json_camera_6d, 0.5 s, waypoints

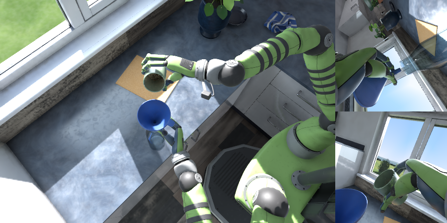R -41 -110 797, -67 23 71, -68 -58 -45, 81, tips 16 -10 144, 23 85 144, 6 88 144. L -58 48 885, -85 -49 20, -53 79 -32, 10, tips 14 -30 146, 23 -55 144, 6 -54 144. Camera 1138, 1 -37 -93
{"right": {"position": [-0.041, -0.110, 0.797], "rotation": [-0.307, 0.781, -0.543, -0.678, -0.580, -0.451], "gripper": 0.081, "thumb": [0.016, -0.010, 0.144], "index": [0.023, 0.085, 0.144], "middle": [0.006, 0.088, 0.144]}, "left": {"position": [-0.058, 0.048, 0.885], "rotation": [0.004, 0.376, 0.927, -0.526, 0.789, -0.318], "gripper": 0.010, "thumb": [0.014, -0.030, 0.146], "index": [0.023, -0.055, 0.144], "middle": [0.006, -0.054, 0.144]}}

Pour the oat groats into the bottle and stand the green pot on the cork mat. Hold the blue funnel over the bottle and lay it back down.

{"right": {"position": [-0.043, -0.076, 0.791], "rotation": [-0.310, 0.930, -0.195, -0.695, -0.362, -0.622], "gripper": 0.066, "thumb": [0.015, -0.003, 0.146], "index": [0.022, 0.078, 0.143], "middle": [0.006, 0.085, 0.143]}, "left": {"position": [-0.060, 0.050, 0.894], "rotation": [0.015, 0.377, 0.926, -0.526, 0.790, -0.313], "gripper": 0.000, "thumb": [0.016, -0.038, 0.147], "index": [0.021, -0.046, 0.140], "middle": [0.005, -0.049, 0.142]}}
